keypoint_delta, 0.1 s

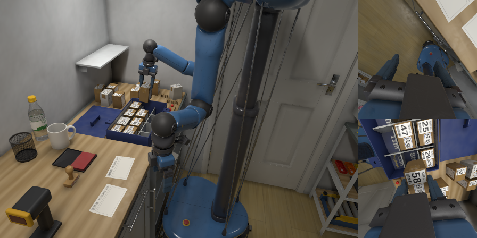R -146 609 1309, -9 100 0, -97 -9 21, 52. L -19 639 624, 0 100 0, -38 0 93, 94. Base. Camera 1639, 3 53 85, 100 -6 0

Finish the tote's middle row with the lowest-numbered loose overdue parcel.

R496511483505497499514504499 L500500500 B500500500
